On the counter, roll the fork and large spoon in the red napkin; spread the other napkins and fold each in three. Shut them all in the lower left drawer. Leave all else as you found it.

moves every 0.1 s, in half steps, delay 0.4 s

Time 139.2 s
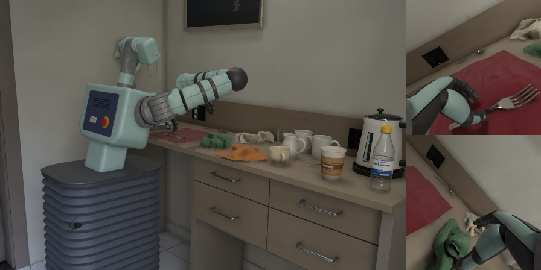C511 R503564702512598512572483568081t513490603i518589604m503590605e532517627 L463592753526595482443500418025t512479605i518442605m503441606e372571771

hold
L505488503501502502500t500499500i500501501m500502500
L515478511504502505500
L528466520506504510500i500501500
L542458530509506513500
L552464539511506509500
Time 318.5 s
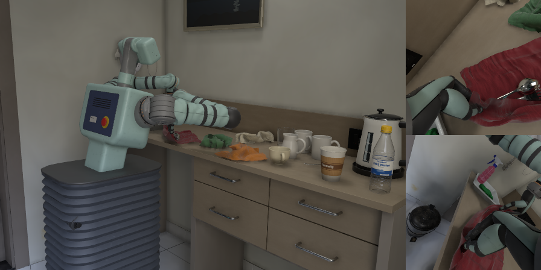C511 R463587716499600502463497593000t512532604i518540605m504539606e530558649 L459580765462586467432449447000t512467604i517461605m504458607e385536775

R496498490 L477494491508528488500
R496500490 L475498490507528486500
R496500490 L475500490505528488500
R494500490 L475504487502528487500t503487496i501507497m499507497
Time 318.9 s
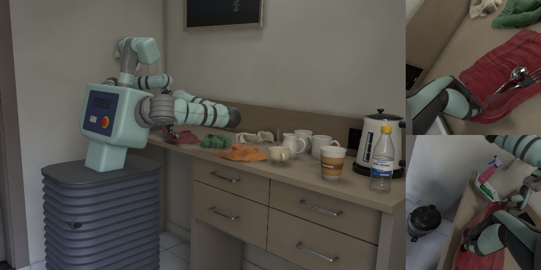C511 R462588715499600502463497593000t512532604i518540605m504539606e530558649 L454580764464592482417460461000t512467604i516461604m505458607e377537775

R495502488 L474506485500528484500
R495502488 L473508487500528484500
R495502488 L473508487501528483500t502483494i498510495m501507496
R495502488 L473508487501528483500t501485495i497509496
